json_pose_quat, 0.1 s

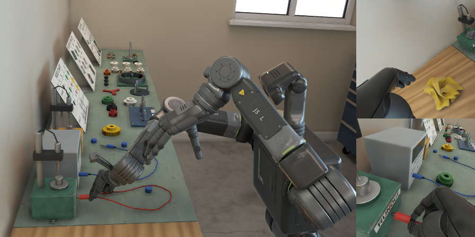R 644 -100 896, 50 0 -87, 0 -100 0, 0, tips 15 38 123, 16 55 125, 7 44 71, -10 40 63, -21 39 57. L 449 246 1230, 0 0 -100, -100 0 0, 96, tips 15 12 123, 21 -106 124, 4 -106 125, -13 -107 122, -28 -104 102. Base. Camera 596 1061 1663, -17 -91 -38, -99 15 8
{"right": {"position": [0.644, -0.100, 0.896], "rotation": [0.002, 0.967, 0.001, 0.257], "gripper": 0.000, "thumb": [0.015, 0.038, 0.123], "index": [0.016, 0.055, 0.125], "middle": [0.007, 0.044, 0.071], "ring": [-0.010, 0.040, 0.063], "little": [-0.021, 0.039, 0.057]}, "left": {"position": [0.449, 0.246, 1.230], "rotation": [0.001, 0.707, -0.707, 0.000], "gripper": 0.096, "thumb": [0.015, 0.012, 0.123], "index": [0.021, -0.106, 0.124], "middle": [0.004, -0.106, 0.125], "ring": [-0.013, -0.107, 0.122], "little": [-0.028, -0.104, 0.102]}, "base": [0.000, 0.000, 0.000]}

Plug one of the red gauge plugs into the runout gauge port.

{"right": {"position": [0.654, -0.099, 0.897], "rotation": [0.001, 0.966, 0.002, 0.259], "thumb": [0.018, 0.059, 0.114], "index": [0.021, 0.032, 0.114], "middle": [0.007, 0.044, 0.069], "ring": [-0.010, 0.040, 0.061], "little": [-0.020, 0.039, 0.055]}, "left": {"position": [0.450, 0.246, 1.230]}}
